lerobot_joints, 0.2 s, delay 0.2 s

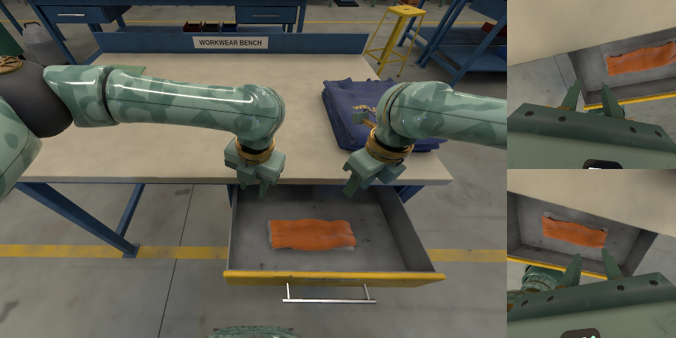R joints 100 56 -94 121 118 -103 70, 442 -237 875, 0 0 -100, 45 -89 0, 37. L joints 104 12 -99 101 120 -98 92, 447 -1 868, 1 2 -100, -44 -90 -2, 37. Torso joints 238. Base. Head 0 52. Camera 185 0 1265, 62 0 -78, 0 -100 0
{"right_j1.pos": 100.2, "right_j2.pos": 56.2, "right_j3.pos": -93.9, "right_j4.pos": 120.9, "right_j5.pos": 118.5, "right_j6.pos": -103.4, "right_j7.pos": 70.5, "right_grip.pos": 34, "left_j1.pos": 104.3, "left_j2.pos": 12.2, "left_j3.pos": -99.3, "left_j4.pos": 100.7, "left_j5.pos": 119.9, "left_j6.pos": -98.5, "left_j7.pos": 92.5, "left_grip.pos": 34, "t1.pos": 238.1, "forward.pos": 0.0, "left.pos": 0.0, "turn_left.pos": 0.0, "pan.pos": -0.1, "tilt.pos": 51.5}

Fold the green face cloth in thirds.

{"right_j1.pos": 103.2, "right_j2.pos": 47.4, "right_j3.pos": -92.0, "right_j4.pos": 115.8, "right_j5.pos": 124.2, "right_j6.pos": -107.4, "right_j7.pos": 60.9, "right_grip.pos": 37, "left_j1.pos": 105.4, "left_j2.pos": 17.1, "left_j3.pos": -95.6, "left_j4.pos": 99.9, "left_j5.pos": 123.9, "left_j6.pos": -104.1, "left_j7.pos": 74.1, "left_grip.pos": 37, "t1.pos": 237.5, "forward.pos": 0.0, "left.pos": 0.0, "turn_left.pos": 0.0, "pan.pos": -0.1, "tilt.pos": 51.5}
